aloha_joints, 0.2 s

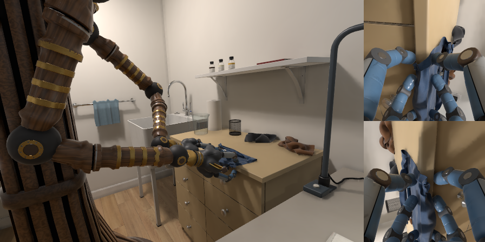R joints 10 -30 -8 107 5 -10 -145, 550 -213 142, 93 0 -38, -27 70 -66, 44, tips 0 -30 179, 34 1 179, 1 33 180, -31 0 179. L joints 10 51 -135 94 -19 -98 -8, 551 -54 142, 93 -1 -38, 28 71 65, 43, tips 0 30 179, 33 -1 180, 1 -33 180, -31 0 179. Torso joints 463. Base. Camera 0 -781 494, 48 86 -18, 86 -50 -7
[0.178, 0.890, -2.352, 1.643, -0.331, -1.713, -0.135, 0.22, 0.000, 0.030, 0.179, 0.033, -0.001, 0.180, 0.001, -0.033, 0.180, -0.031, 0.000, 0.179, 0.172, -0.529, -0.143, 1.872, 0.094, -0.167, -2.538, 0.22, 0.000, -0.030, 0.179, 0.034, 0.001, 0.179, 0.001, 0.033, 0.180, -0.031, 0.000, 0.179, 0.463, 0.000, 0.000, 0.000]

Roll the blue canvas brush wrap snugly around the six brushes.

[0.180, 0.890, -2.354, 1.651, -0.334, -1.721, -0.136, 0.17, 0.000, 0.026, 0.177, 0.025, 0.000, 0.177, 0.000, -0.024, 0.177, -0.024, 0.000, 0.176, 0.170, -0.533, -0.142, 1.879, 0.093, -0.164, -2.537, 0.17, 0.000, -0.026, 0.179, 0.029, 0.000, 0.179, 0.000, 0.029, 0.179, -0.025, 0.000, 0.179, 0.463, 0.000, 0.000, 0.000]
